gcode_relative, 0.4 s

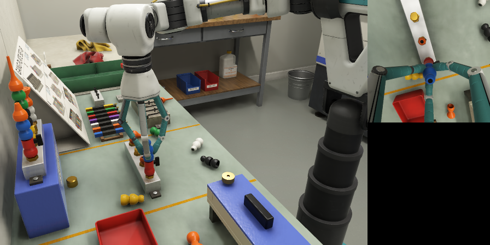R 565 -130 103, -2 2 -100, -60 80 3, 15, tips 0 -12 197, 13 7 198, -12 8 198. Base. Camera 796 452 510, -44 -77 -47, -87 50 -1

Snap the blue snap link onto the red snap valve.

G91 G1 X0.0 Y0.0 Z0.0 A0.0 B0.0 C0.0 S21.1
M100 (thumb) 0.0 -8.8 1.1
M100 (index) 8.1 5.1 1.3
M100 (middle) -8.6 5.1 1.4
M100 (base) 0.3 0.0 0.0
